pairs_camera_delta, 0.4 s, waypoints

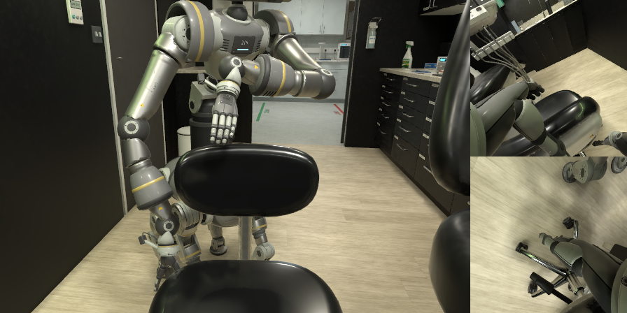R -219 405 953, -19 75 -64, 34 66 67, 30, tips 58 73 73, 27 112 90, 5 121 95, -18 113 90, -40 97 77. L -57 -52 858, -24 93 27, -8 -30 95, 81, tips 13 23 96, 18 -102 96, 3 -103 97, -11 -102 95, -24 -100 76. Camera 1062, 0 -95 -30

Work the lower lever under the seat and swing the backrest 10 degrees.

R: position x=+70 y=+23 z=+28 rotation rx=+0.2 ry=-0.6 rz=-0.6 grip=-6 thumb thumb_x=+0 thumb_y=+0 thumb_z=+0 index index_x=-2 index_y=-6 index_z=+4 middle middle_x=+0 middle_y=-5 middle_z=+4 ring ring_x=+0 ring_y=-4 ring_z=+3 little little_x=+1 little_y=-5 little_z=+4 | L: position x=-10 y=+42 z=+11 thumb thumb_x=+0 thumb_y=-2 thumb_z=+2 index index_x=+0 index_y=+3 index_z=+3 middle middle_x=+0 middle_y=+3 middle_z=+2 ring ring_x=+0 ring_y=+5 ring_z=+3 little little_x=+0 little_y=+5 little_z=+5
